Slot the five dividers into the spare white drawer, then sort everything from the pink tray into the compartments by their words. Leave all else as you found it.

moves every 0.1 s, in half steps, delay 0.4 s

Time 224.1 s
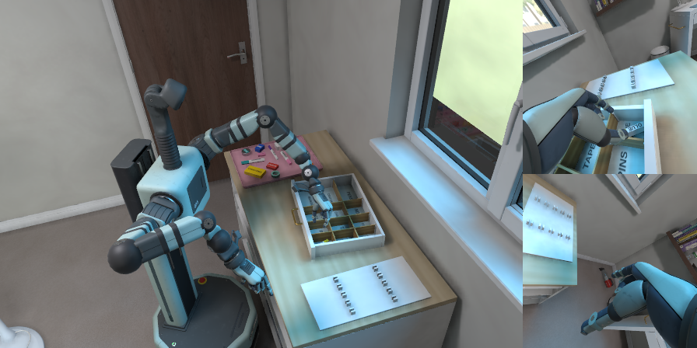C537 R477756445500600500587500451061t513489603i512590604m505537562r492534555e396696430 L536788551480592467426508567028t512489605i512433605m505463562r492466555e487695606

L498498601509482496500
L492500603509482496500
L486500601508480498500
L480498600508480498500
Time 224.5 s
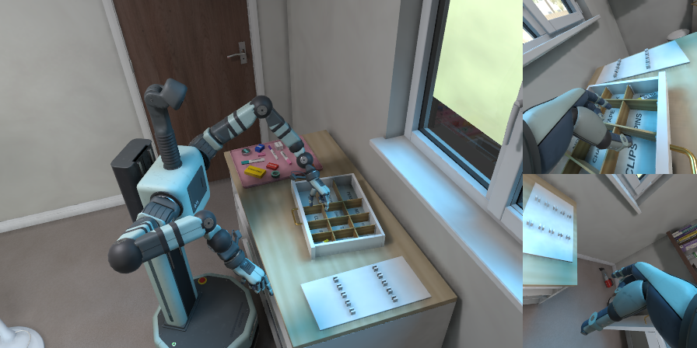C537 R477756445500600500587500451061t513489603i512590604m505537562r492534555e396696430 L537788574487595471418506557040t512497605i512426605m505463562r492466555e483690616

L473498600511480497500
L465498598511480497500
L461498593510482499500
L456500590510482499500
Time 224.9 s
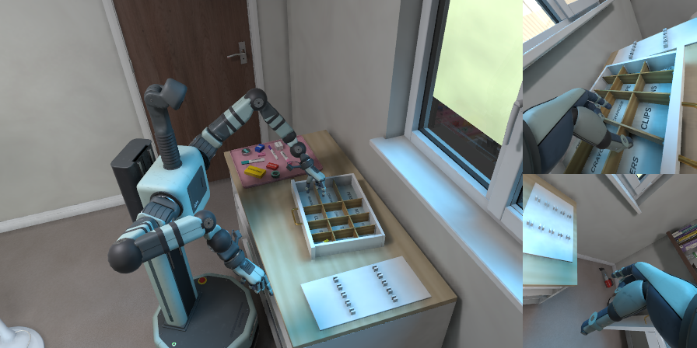C537 R477756445500600500587500451061t513489603i512590604m505537562r492534555e396696430 L535788596493597475410505544040t512497605i512425605m505463562r492466555e477687626

L448500588510480499500
L442498586509482501500
L437498581511482502500
L435498578511482502500
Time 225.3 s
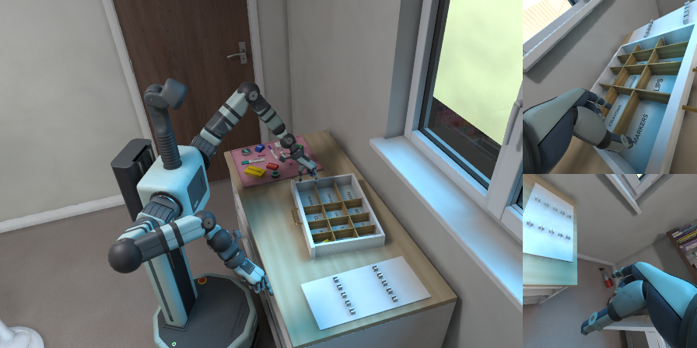C537 R477756445500600500587500451061t513489603i512590604m505537562r492534555e396696430 L527788618497598482405503531040t512497605i512425605m505463562r492466555e470683633

L433500577509482501500e476490513
L433500577509482501500e491496504
L432500578509482501500e505500496
L433502577509482501500e501504505
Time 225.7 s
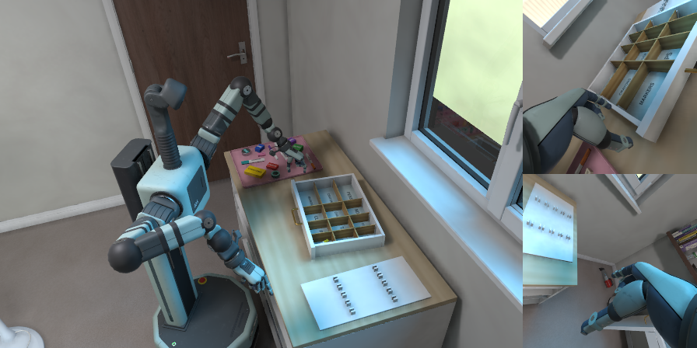C537 R477756445500600500587500451061t513489603i512590604m505537562r492534555e397696430 L514788636499599489401501517040t512497605i512425605m505463562r492466555e462679638

L441514567509484501500
L451528555507488500500
L472534532
L489532514502498501500
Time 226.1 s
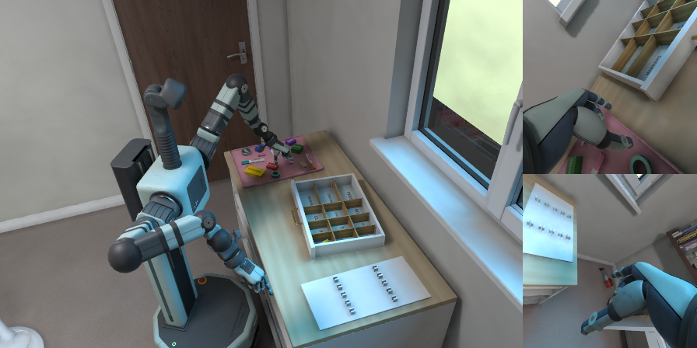C537 R477756445500600500587500451061t513489603i512590604m505537562r492534555e397696430 L500788654500600496400500503040t512497605i512425605m505463562r492466555e461679639

L496518502
hold
hold
L498498499
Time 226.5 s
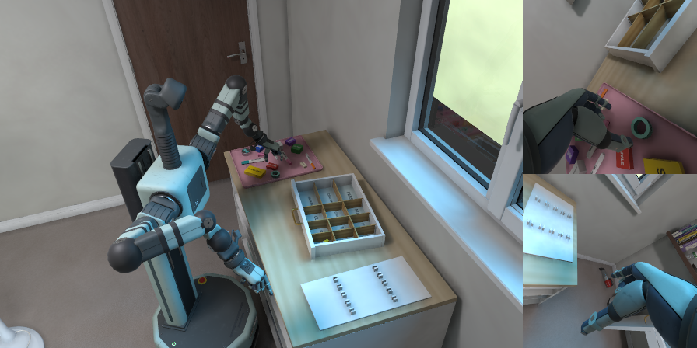C537 R477756445500600500587500451061t513489603i512590604m505537562r492534555e397696430 L491795664500600500400500496040t512497605i512425605m505463562r492466555e460685646

hold
hold
hold
hold
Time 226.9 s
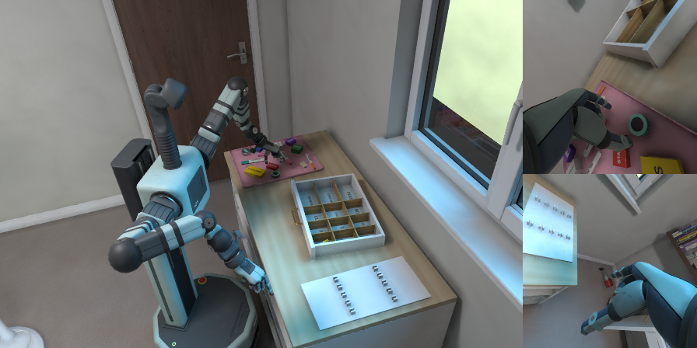C537 R477756445500600500587500451061t513489603i512590604m505537562r492534555e397695430 L491796664500600500400500495040t512497605i512425605m505463562r492466555e460685646

L498500499
L498500496
hold
L498498499
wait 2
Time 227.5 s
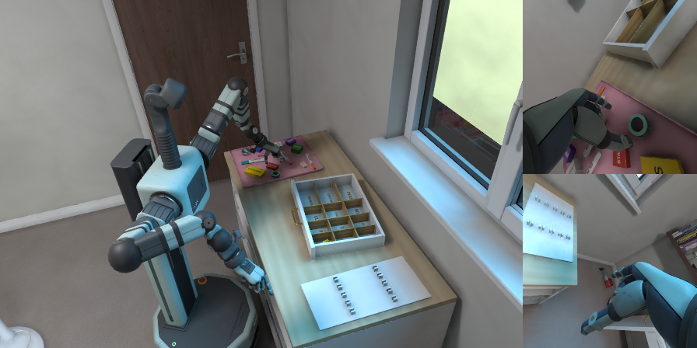C537 R477756445500600500587500451061t513489603i512590604m505537562r492534555e397695430 L491796664500600500400500495040t512497605i512425605m505463562r492466555e460685646

L500512500
L500528500501498498500
L500544500
L500554500t500501500i500501500
L500552500t500497500i500503500
L500544500
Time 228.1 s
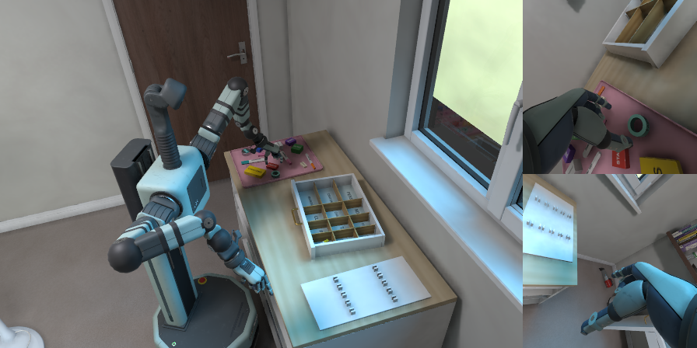C537 R477756445500600500587500451061t513489603i512590604m505537562r492534555e397695430 L492798663500600500400500495040t512497605i512425605m505463562r492466555e461688648

L498534499
L497524501t500498500i500503500
L497514501t500498500i500504500
Lt500498500i500504500
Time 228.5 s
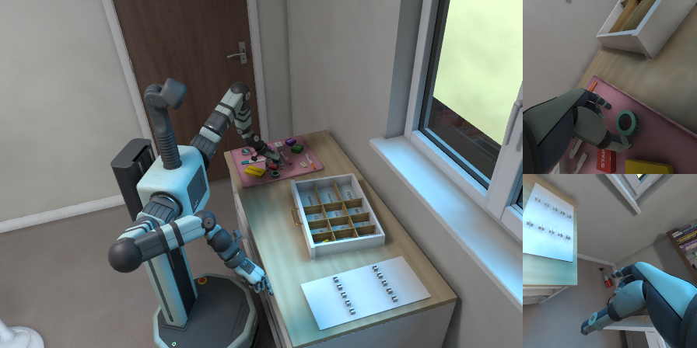C537 R477756445500600500587500451061t513489603i512590604m505537562r492534555e397695430 L492809663500600500400500495039t512496605i512427605m505463562r492466555e461697654

L498500499t500498500i500505500
Lt500497500i500505500
Li500505500
Lt500497500i500506500
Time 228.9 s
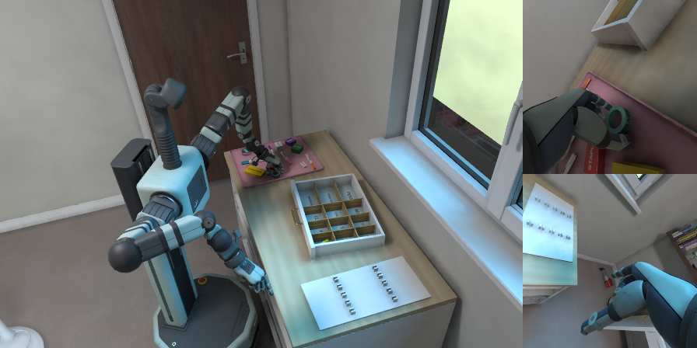C537 R477756445500600500587500451061t513489603i512590604m505537562r492534555e397696430 L492814663500600500400500495034t512494605i512431605m505463562r492466555e461701656

Lt500496500i500506500
Lt500501500i500501500
L498496499t501496499i501504499
L498484499t501492499i502508498m500500498r500500498
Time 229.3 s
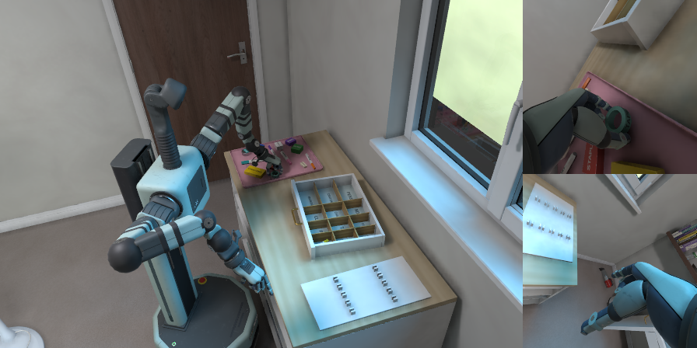C537 R477756445500600500587500451061t513489603i512590604m505537562r492534555e397695430 L492815663500600500400500495029t512491605i512436605m505463562r492466555e461701656

L498468499t501488499i502512498m500500497
L498444499r500500497
L499424497t500487499i500512498m500500497
L509410489498502499500m500500497r500500498e494426448
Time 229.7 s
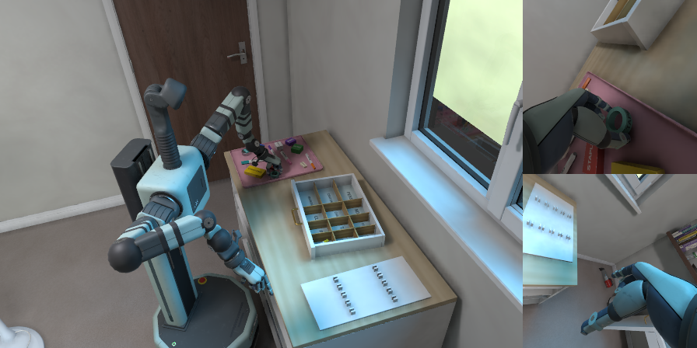C537 R477756445500600500587500451061t513489603i512590604m505537562r492534555e397695430 L492814663500600500400500495028t513491605i513438605m505463562r492466555e461700656

L520410479498504499500i501512497r500500498e492426439
L542434460500506500500m500500497r500500498e506446439
L564464440500510500500
L575486433499512502500m500500498r500500498
